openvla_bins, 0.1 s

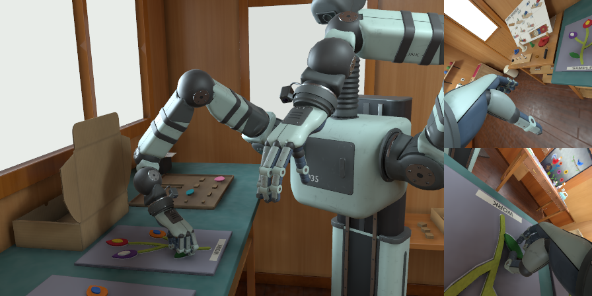R -97 263 1015, 3 98 21, 77 11 -62, 11, tips 14 22 90, 15 55 91, 5 37 59, -8 34 53. L 94 54 608, 3 98 21, 72 -17 67, 81, tips 13 10 103, 18 -89 104, 3 -89 105, -11 -90 102. Base. Camera 475, -3 -98 -21

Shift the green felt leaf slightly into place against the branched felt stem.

128 128 128 128 128 128 25 128 128 128 128 127 128 128 128 128 128 128 127 128 128 128 128 128 128 255 128 128 128 128 128 128 128 128 128 128 128 128 128 128 128
